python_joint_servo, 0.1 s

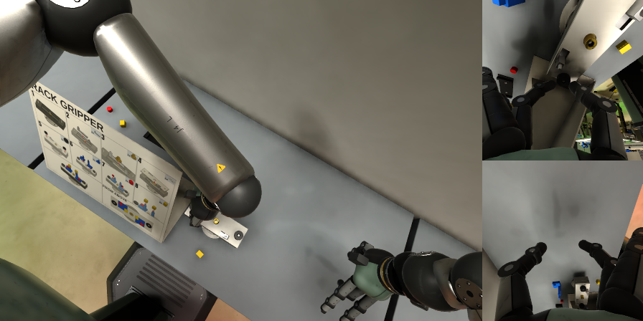R joints 116 76 -125 119 -79 0 -48, 405 -415 1006, 0 0 -100, -100 1 0, 52, tips 0 -35 145, 23 103 129, 0 34 147, -23 103 129. L joints 102 -13 -120 100 -70 19 -139, 348 -19 948, -12 31 -94, -93 -38 -1, 20, tips 0 20 145, 23 -102 129, 0 -18 147, -23 -98 133. Torso joints 829. Base. Camera 274 -121 1582, 37 10 -93, 51 -85 11
right.servo_j([2.024, 1.332, -2.183, 2.081, -1.377, 0.005, -0.846])
right.gripper.move(0.052)
right.move_thumb(0.000, -0.035, 0.145)
right.move_index(0.023, 0.103, 0.129)
right.move_middle(0.000, 0.034, 0.147)
right.move_ring(-0.023, 0.103, 0.129)
left.servo_j([1.785, -0.230, -2.099, 1.747, -1.225, 0.330, -2.425])
left.gripper.move(0.020)
left.move_thumb(0.000, 0.020, 0.145)
left.move_index(0.023, -0.102, 0.129)
left.move_middle(0.000, -0.018, 0.147)
left.move_ring(-0.023, -0.098, 0.133)
torso.move(0.829)
base.move(0.000, 0.000, 0.000)

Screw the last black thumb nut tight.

right.servo_j([2.025, 1.335, -2.183, 2.082, -1.378, 0.004, -0.847])
right.move_thumb(0.000, -0.036, 0.145)
left.servo_j([1.720, -0.132, -2.061, 1.713, -1.235, 0.356, -2.151])
left.gripper.move(0.021)
left.move_thumb(0.000, 0.021, 0.145)
left.move_index(0.023, -0.102, 0.130)
left.move_middle(0.000, -0.019, 0.147)
left.move_ring(-0.023, -0.102, 0.130)
